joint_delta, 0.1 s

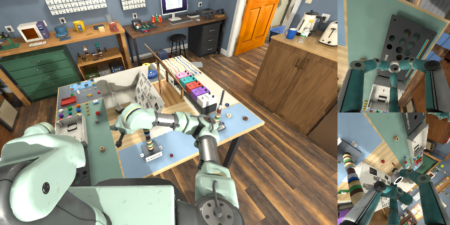R joints 72 11 -67 120 84 -108 83, 464 113 296, 44 50 -75, 49 56 66, 33, tips 0 28 102, 21 11 148, -19 10 147. L joints 28 67 -26 122 120 -130 71, 368 394 152, 1 0 -100, -96 28 -1, 23, tips 0 21 132, 16 -9 133, -17 -10 132. Torso joints 416. Base. Camera -18 -141 857, 71 4 -70, 1 -100 -5

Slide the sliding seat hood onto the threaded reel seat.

R565568551519618513458485t500500500i489498496m511499496 L461544524533503538496485t500495498i493504496m507504495 B500500500
